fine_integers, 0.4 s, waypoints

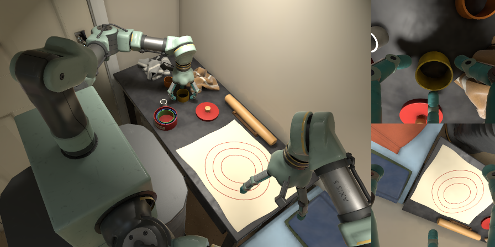R 387 -234 1092, 0 0 -100, 0 100 0, 142, tips 0 -82 147, 71 41 147, -71 41 147. L 481 338 870, 0 0 -100, 49 87 0, 69, tips 0 43 146, 37 -21 147, -37 -21 147. Base. Camera 32 -342 1732, 34 50 -80, 84 -55 2
38680,-23368,109166,-7,-31389,-16,14210,0,-8186,14667,7073,4074,14674,-7074,4075,14674,48075,33761,87035,-7929,-30378,-16,6939,0,4263,14636,3726,-2111,14657,-3704,-2112,14655,0,0,0

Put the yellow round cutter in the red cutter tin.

38675,-23397,109161,-8,-31399,-22,14210,0,-8180,14669,7073,4070,14675,-7073,4070,14675,48069,33747,86986,-7927,-30380,-11,6416,0,3966,14640,3488,-1996,14659,-3473,-2001,14656,-3,-39,-6
